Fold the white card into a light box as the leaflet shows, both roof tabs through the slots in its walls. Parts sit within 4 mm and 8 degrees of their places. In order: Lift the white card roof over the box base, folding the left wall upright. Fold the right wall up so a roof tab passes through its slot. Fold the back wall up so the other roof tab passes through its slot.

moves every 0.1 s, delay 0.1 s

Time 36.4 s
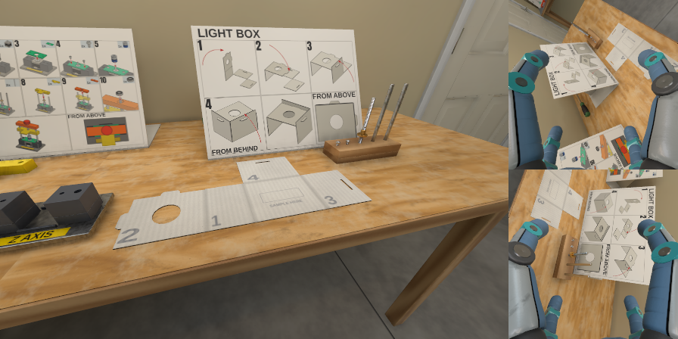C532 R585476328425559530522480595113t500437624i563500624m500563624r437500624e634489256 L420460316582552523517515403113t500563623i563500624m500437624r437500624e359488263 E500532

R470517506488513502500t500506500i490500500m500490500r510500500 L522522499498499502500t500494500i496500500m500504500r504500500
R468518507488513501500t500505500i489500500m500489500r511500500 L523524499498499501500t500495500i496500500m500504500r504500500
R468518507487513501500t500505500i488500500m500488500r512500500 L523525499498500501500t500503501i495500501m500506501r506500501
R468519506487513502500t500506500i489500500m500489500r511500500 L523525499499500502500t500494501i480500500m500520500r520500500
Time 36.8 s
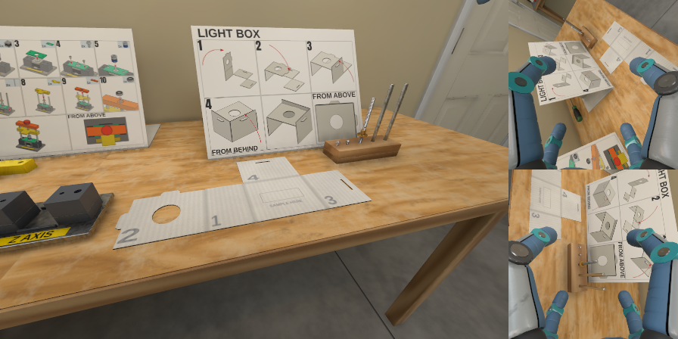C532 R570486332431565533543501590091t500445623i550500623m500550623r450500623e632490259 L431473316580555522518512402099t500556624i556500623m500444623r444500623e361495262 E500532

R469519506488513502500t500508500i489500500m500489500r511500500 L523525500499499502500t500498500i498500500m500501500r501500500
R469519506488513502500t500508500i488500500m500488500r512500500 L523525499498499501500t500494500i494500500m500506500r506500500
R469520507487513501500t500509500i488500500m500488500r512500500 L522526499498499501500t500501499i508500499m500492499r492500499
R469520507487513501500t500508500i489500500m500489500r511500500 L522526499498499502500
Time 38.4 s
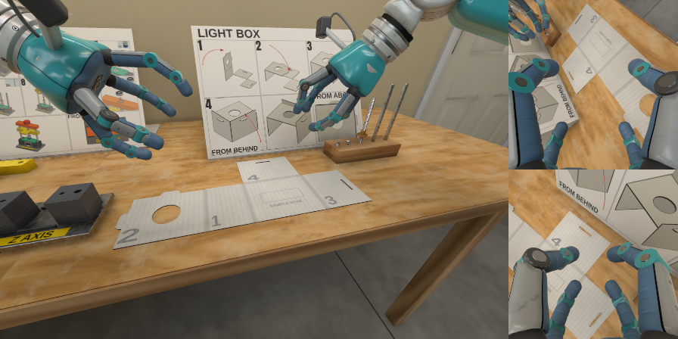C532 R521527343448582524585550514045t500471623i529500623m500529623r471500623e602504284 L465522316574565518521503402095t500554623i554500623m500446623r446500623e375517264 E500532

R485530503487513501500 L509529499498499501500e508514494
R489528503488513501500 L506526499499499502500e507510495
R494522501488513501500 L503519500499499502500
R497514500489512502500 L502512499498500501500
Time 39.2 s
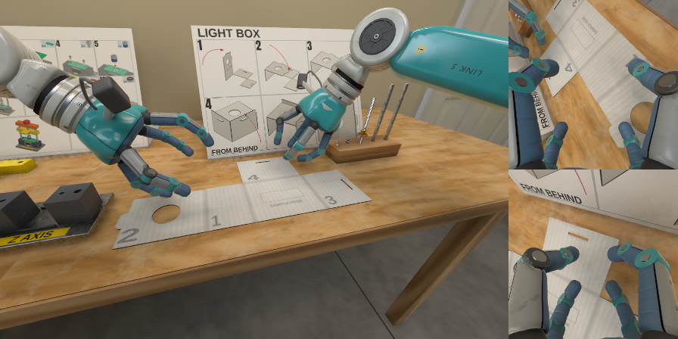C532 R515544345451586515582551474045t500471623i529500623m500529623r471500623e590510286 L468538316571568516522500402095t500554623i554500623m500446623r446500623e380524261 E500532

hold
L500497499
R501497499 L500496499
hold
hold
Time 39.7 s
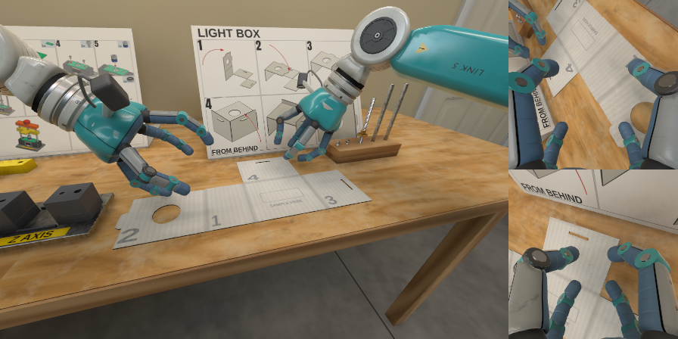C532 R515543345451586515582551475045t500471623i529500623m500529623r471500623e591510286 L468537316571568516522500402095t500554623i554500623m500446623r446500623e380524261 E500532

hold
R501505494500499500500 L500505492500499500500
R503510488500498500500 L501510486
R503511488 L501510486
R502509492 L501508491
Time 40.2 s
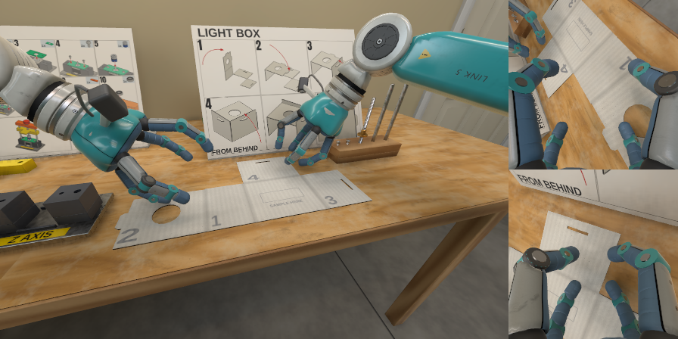C532 R516546342451586514582551476045t500471623i529500623m500529623r471500623e593512283 L469540312571568517523500403095t500554623i554500623m500446623r446500623e379526257 E500532

R501507496 L500506496
R500504498 L500504498
hold
Rm500504502
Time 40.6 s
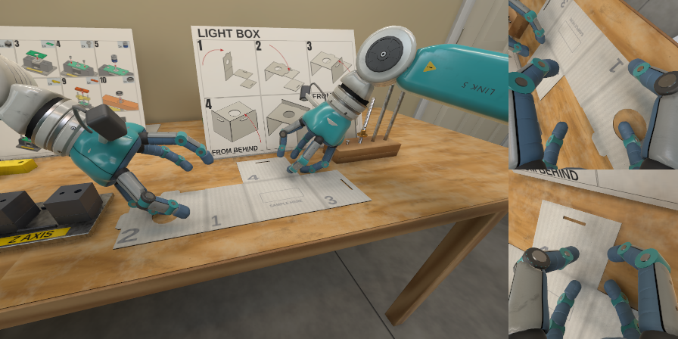C532 R516549341451586515582551476042t500471623i529500623m500526622r471500623e593513283 L469542311571568517523501403095t500554623i554500623m500446623r447500623e379526256 E500532

Lr497500500
Rm500506503 Lr496500500
Rm500507503 L501500501
R497499495m500508503 L501500505r495500500
R495498491 L501499511
R500499489m500508502 L501499515r494500500
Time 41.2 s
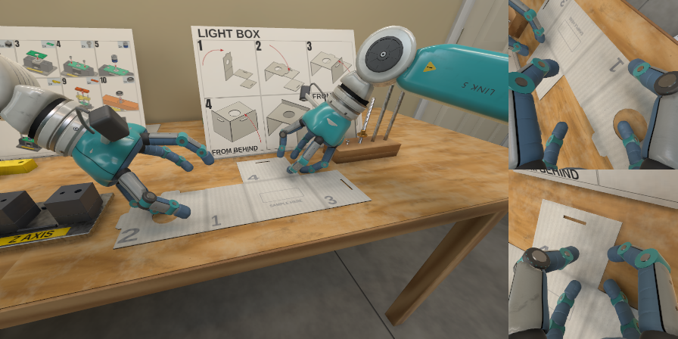C532 R516548339451586515583551476043t500471623i529500623m500527623r471500623e593514282 L469543312571568517523500403095t500554623i554500623m500446623r448500623e379526258 E500532

R506500488 L501499517r494500500
R510500486 L501500520r494500500
R511500485m500507501 L503500522r493500500
R510500486m500507501 L504500521
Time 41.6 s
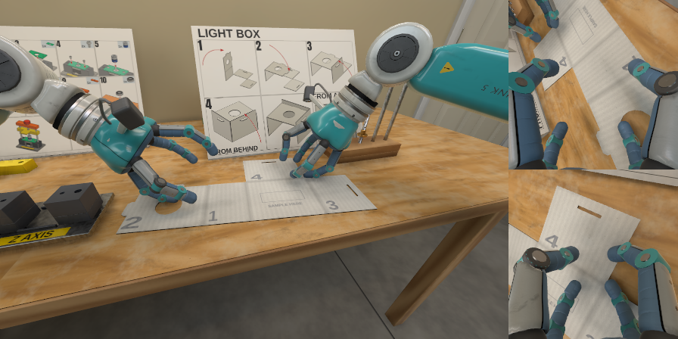C532 R518548334451586515582551476044t500471623i529500623m500528623r471500623e598515279 L469542320571568517523500403095t500554623i554500623m500446623r448500623e382524263 E500532

R508499488 L504499517
R506495493e505503494 L501494508r493500500e506500505
R504489499500499501500 L496489501r493500500
R501485504503494505500m500502500 L486485502501500496500r498500499
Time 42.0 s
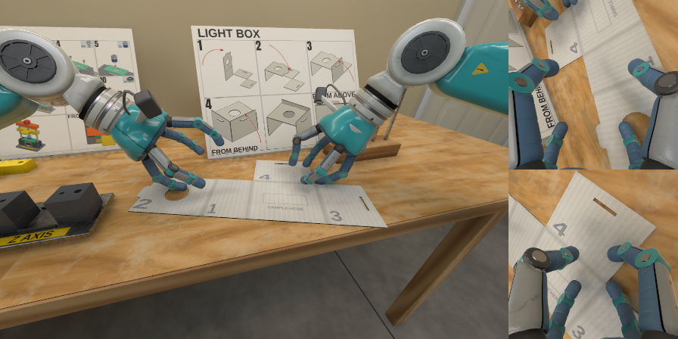C532 R521547330451586514582551476048t500471623i529500623m500532624r471500623e601515276 L470542326571568517523500403095t500554623i554500623m500446623r444500624e385524266 E500532

R500486507506489509500m500497499 L474485507502500494500r503500500
R497491513506487511500m500495499 L463492513502500493500r505500500
R495495518506487511500 L457497516502500492500
R495498517507487512500 L461500514502500492500
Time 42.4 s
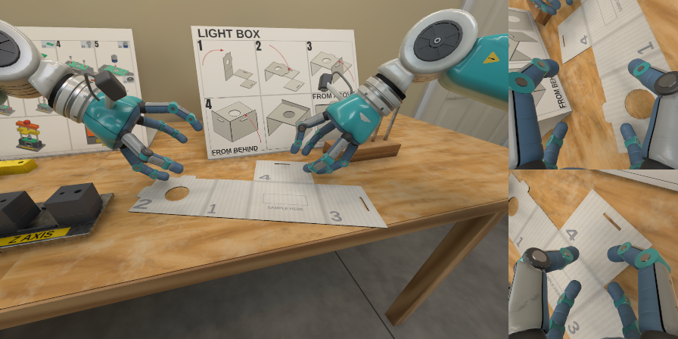C532 R521543334440579512578561491048t500471623i529500623m500532624r471500623e602515276 L460537329576563518523500403095t500554623i554500623m500446623r444500623e379522263 E500532

R498500511507487511500 L471501510502500493500
R500500504504492507500 L485501504501500496500
L495499501
hold
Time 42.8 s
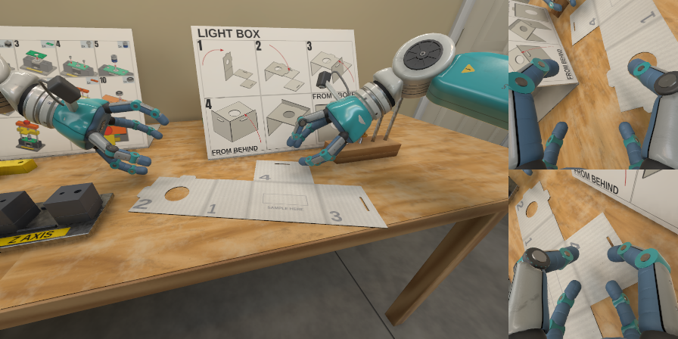C532 R519542339427568507568572509046t500471623i529500623m500530623r471500623e599517277 L447537334582554519523500403095t500554623i554500623m500446623r446500623e376522258 E500532

hold
L501499499
hold
L501499499
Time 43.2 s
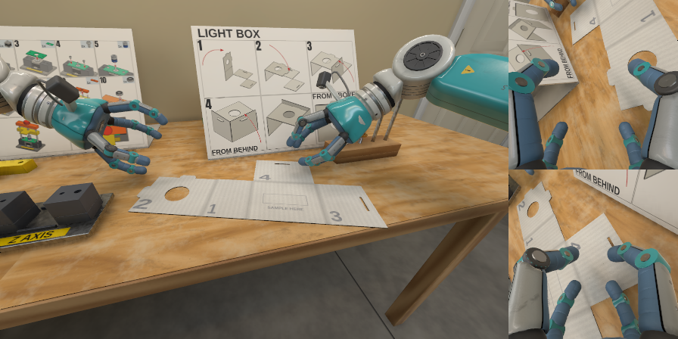C532 R519542339427568507568573509046t500471623i529500623m500530623r471500623e599517277 L447537334582554519523500403095t500554623i554500623m500446623r446500623e376522258 E500532

L501500499
hold
hold
hold
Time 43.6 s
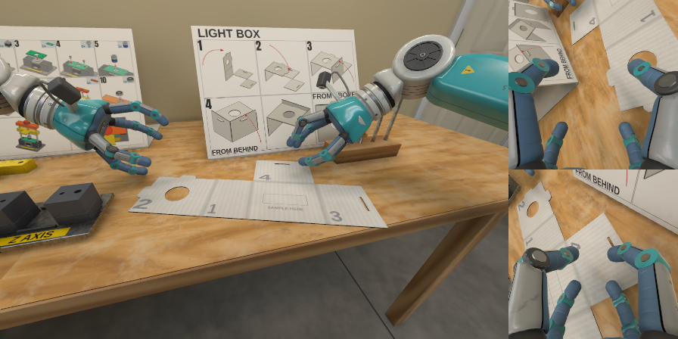C532 R519542339427568507568572509046t500471623i529500623m500530623r471500623e599517277 L447538334582554519523500403095t500554623i554500623m500446623r446500623e376522258 E500532

R500504500501499500500 L502503497500499500500
R499509501500498500500 L504507496500498500500
R499510500 L504508496500498500500
R499508500 L503507498
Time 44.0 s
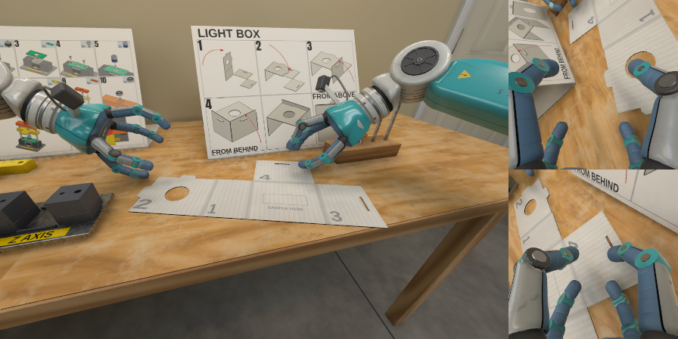C532 R519545339427568506568572510046t500471623i529500623m500530623r471500623e598517277 L448540333581555520524500403095t500554623i554500623m500446623r446500623e376523257 E500532

R500506499 L501505498
R500504499 L500504499
Lr497500500
R499503499m500505501
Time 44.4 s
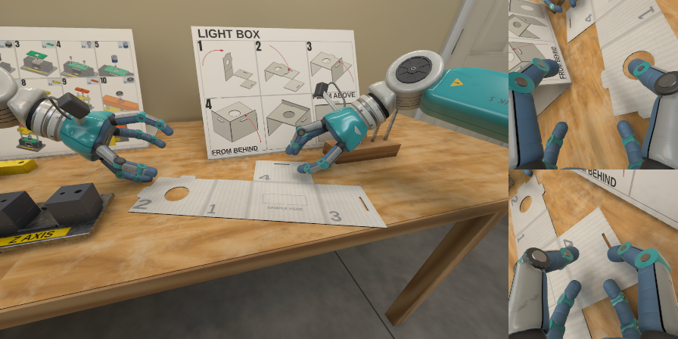C532 R519547340427568506568572510041t500471623i529500623m500525622r471500623e598518277 L449542333581554521525500403095t500554623i554500623m500446623r449500623e376524257 E500532

R499502499500500500500m500506502 Lr494500499
Rm500507502 Lr493500499
Rm500508502 L501501499r492500499
R498502499m500509502 L503500499r491500500
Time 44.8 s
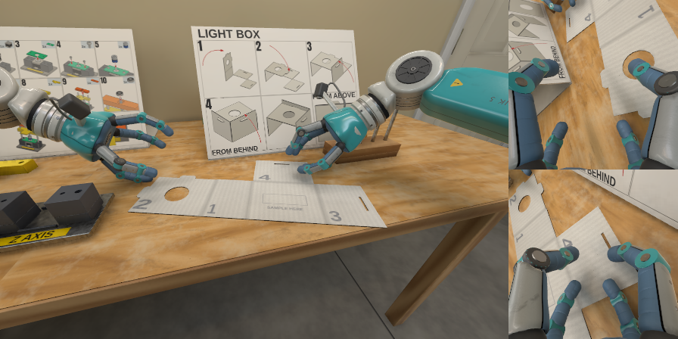C532 R519547340427568506569572511041t500471623i529500623m500525622r471500623e598518277 L449542333581555521525500403095t500555623i554500623m500446623r450500623e376524257 E500532

R498501499m500510503 L506500498r491500500
Rm500511503 L509500498r491500500
L509500498r491500499
Rm500510502 L506498499r491500499
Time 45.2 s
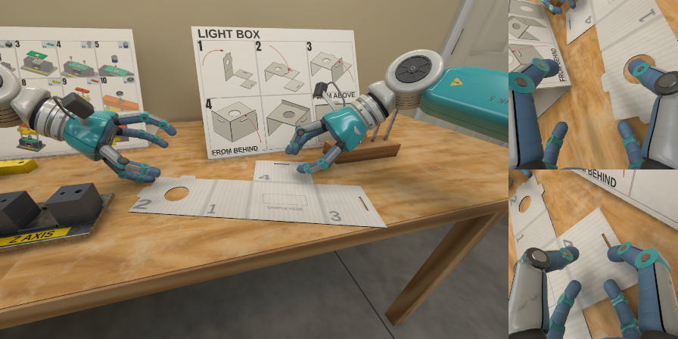C532 R519547340427568506569572511043t500471623i529500623m500527623r471500623e598518277 L451541332581555521525501403095t500555623i554500623m500446623r447500623e377524257 E500532

Rm500511502 L504497499r492500499
L503493499e503503500
Rm500512502 L502489499
Rm500512503 L503483500r501500500
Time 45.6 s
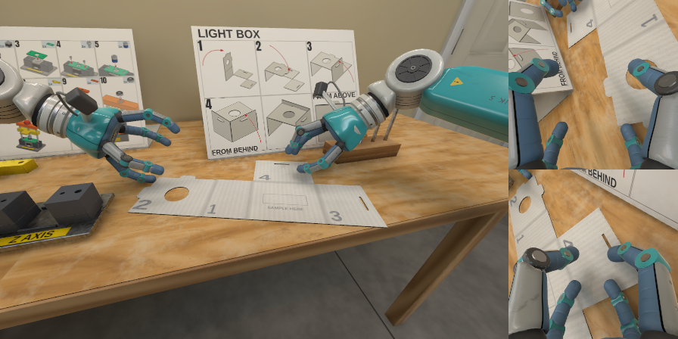C532 R519547340427568506569572511043t500471623i529500623m500527623r471500623e598518277 L452539332581555521525500403095t500554623i554500623m500446623r440500622e378524258 E500532

Rm500512503 L504477499r505500501
Rm500513503 L508471499r506500501
L512467499
L519466498
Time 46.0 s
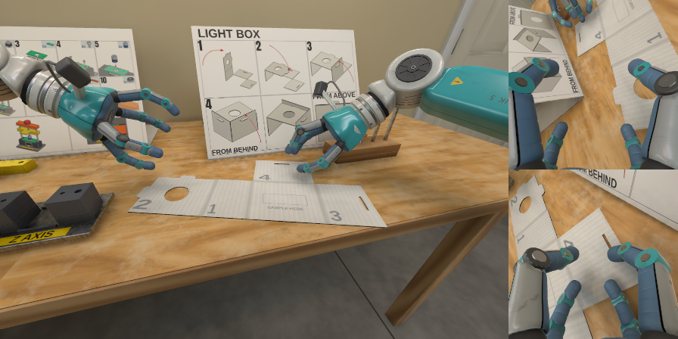C532 R519546340427568506568572511043t500471623i529500623m500528623r471500623e598518277 L455531332581555521525500403095t500554623i554500623m500446623r443500623e377522261 E500532

Rm500513502 L524468497
Rm500514502 L528473497r501500500
L527478497
L515486499
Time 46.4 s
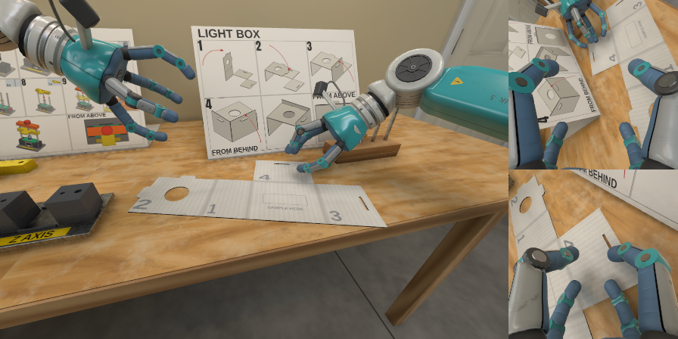C532 R519546340427568506568572511044t500471623i529500623m500528623r471500623e598518277 L464517331581555521525500403095t500555623i554500623m500446623r445500623e380517269 E500532

L499493500
Rm500515502 L481503503498499499500
L470513505495497499500
Rm500515503 L465526508491495498500
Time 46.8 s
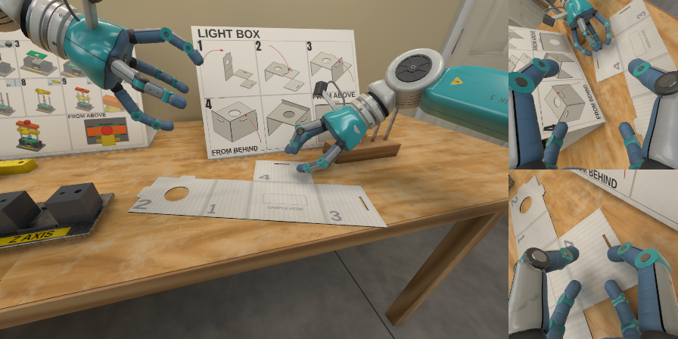C532 R519546340427568506568572511044t500471623i529500623m500528623r471500623e598518277 L465515331581555521526499403095t500555623i554500623m500446623r445500623e380516270 E500532

L466536509488494497500e495512482
R500504499m500515503 L474541508487494497500
L483539506488494497500
Rm500515503 L492524503493496499500
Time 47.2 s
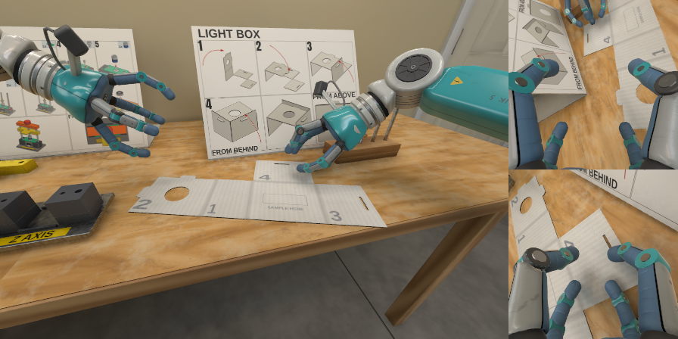C532 R519546340427568506568572511044t500471623i529500623m500528623r471500623e598518277 L451529335582555519533482408095t500555623i554500623m500446623r445500623e377520263 E500532

Rm500516503 L498508501
hold
L500499500500500500500
L500499499501501500500
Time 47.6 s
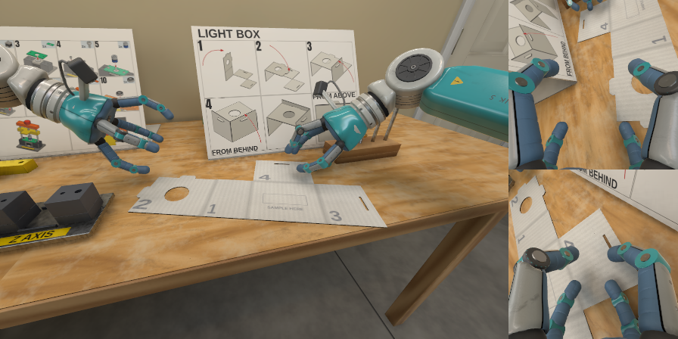C532 R519546340427568506568572511044t500471623i529500623m500528623r471500623e598518277 L449536335581555518536476410095t500555623i554500623m500446623r445500623e377522261 E500532

L499504495507503501500
Rm500517502 L498508492513506503500
L498512493515508504500
L500513495515507504500
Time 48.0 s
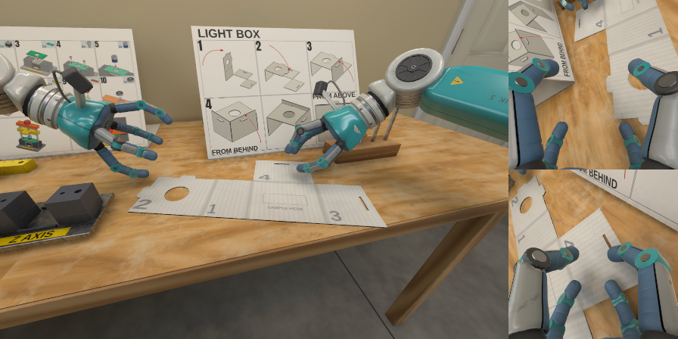C532 R519546340427568506568572511044t500471623i529500623m500528623r471500623e598518277 L448538333581555520531489406095t500555623i554500623m500446623r445500623e377523258 E500532

L501509498509504502500
hold
Lr497500500
L501500500500500500500r496500500
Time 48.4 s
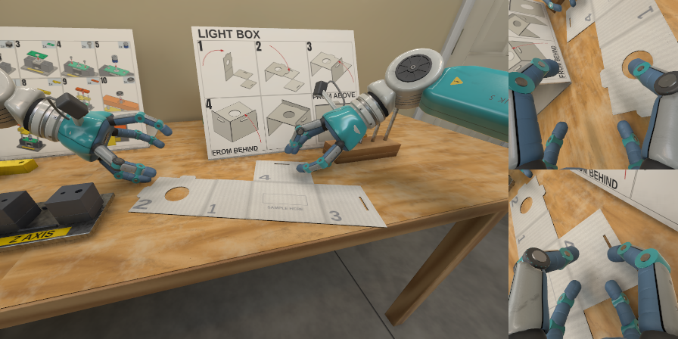C532 R519546340427568506568572511045t500471623i529500623m500529623r471500623e598518277 L448542332581555522526500403095t500555623i554500623m500446623r449500623e377525256 E500532

Rm500517503 Lr495500500
L501500500
L504500500r494500500
L508501499
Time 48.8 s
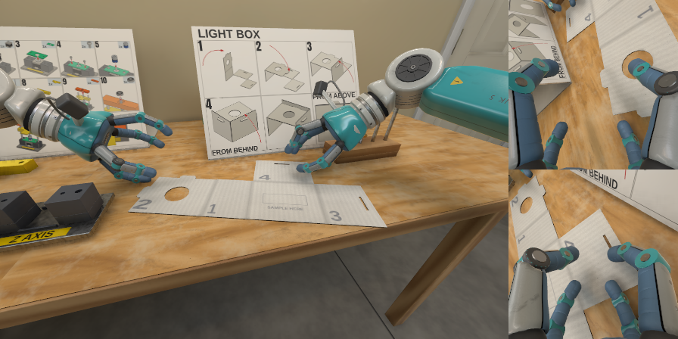C532 R519546340427568506568572511045t500471623i529500623m500529623r471500623e598518277 L449542332581555522526501403095t500555623i554500623m500446623r449500623e377525256 E500532

Rm500518502 L511501499r493500500
L511500499
L507498499r492500499
L505497499
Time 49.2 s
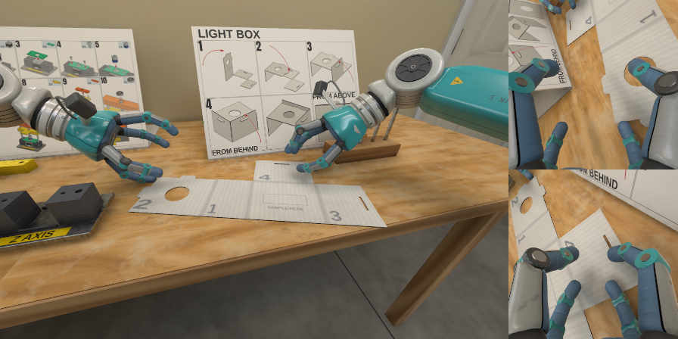C532 R519546340427568506568572511045t500471623i529500623m500529623r471500623e598518277 L452541332580555522526501403095t500555623i554500623m500446623r447500623e378525257 E500532

L504493499
Rm500518503 L503489499r497500500
L503482500
L505477500r502500501
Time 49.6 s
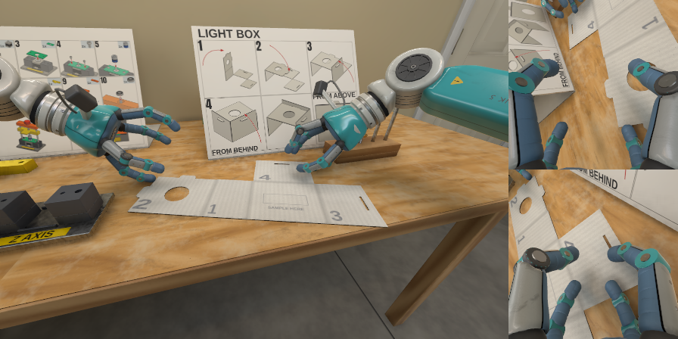C532 R519546340427568506568572511045t500471623i529500623m500529623r471500623e598518277 L453539332581555522526501403095t500555623i554500623m500446623r440500622e377524258 E500532

L509472499r505500501
L514468498r507500501
L520466498r510500501e507493516
L526468498r511500501
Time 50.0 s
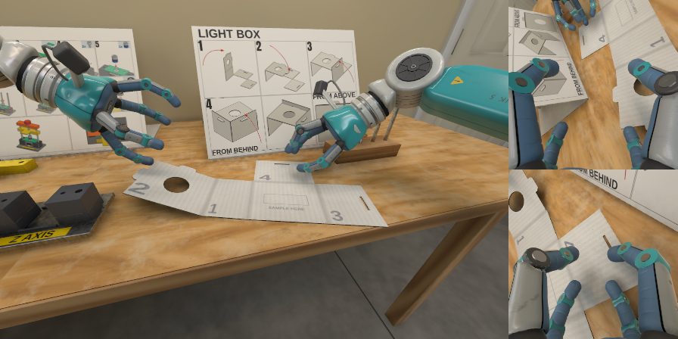C532 R519546340427568506568572511045t500471623i529500623m500529623r471500623e598518277 L456527332580555522526501403095t500554623i554500623m500446623r438500622e377520262 E500532

L531473497r511500502
L530480497r508500502
L517487499r504500501
L500493501r501500501
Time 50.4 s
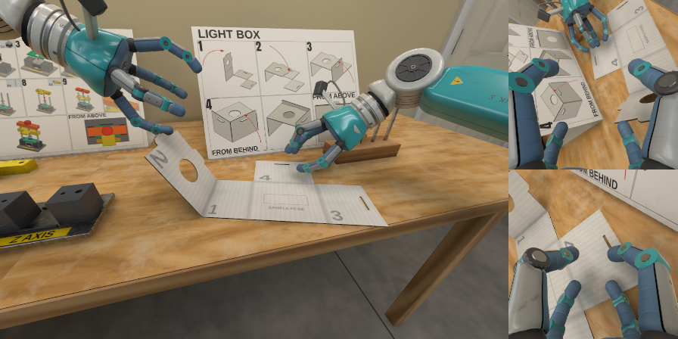C532 R519546340427568506568572511045t500471623i529500623m500529623r471500623e598518277 L468515330580555522526500403095t500555623i554500623m500446623r450500624e382517271 E500532

L482503503498499498500r497500500
L470513505495498498500r496500499
L465525508491496498500r496500499
L466536509488494498500
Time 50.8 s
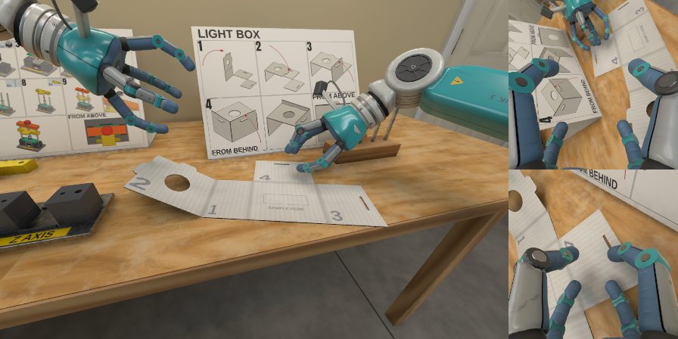C532 R519546340427568506568572511045t500471623i529500623m500529623r471500623e598518277 L461517332581554521527496404095t500555623i554500623m500446623r448500624e379517268 E500532

L474542508487494497500
L483540506488494497500
L492524503493496499500
Rm500518502
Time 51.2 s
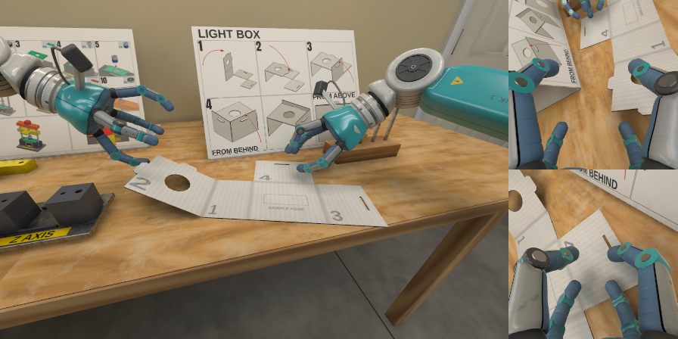C532 R519546340427568506568572511045t500471623i529500623m500529623r471500623e598518277 L450534335582555518535478409095t500555623i554500623m500446623r446500623e377521261 E500532

L500500501499500500500
hold
L500499500500500500500
L502498500499499500500t500503500i504500500m500496500r496500500
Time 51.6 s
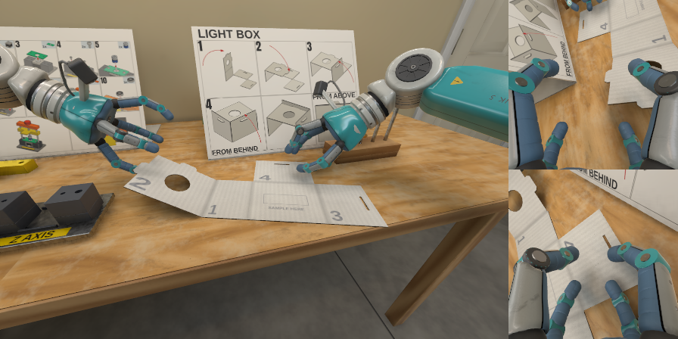C532 R519546340427568506568572511045t500471623i529500623m500529623r471500623e598518277 L449536335582555518536475410095t500555623i554500623m500446623r446500623e377521261 E500532

R500505499500499500500 L509496501494496499500t500511500i512500500m500488500r488500500e506503504
L518494503488493497500t500518500i518500500m500483500r483500500
R500505499499499500500 L522487506484491496500i515500500m500485500r485500500
L522481508483491496500
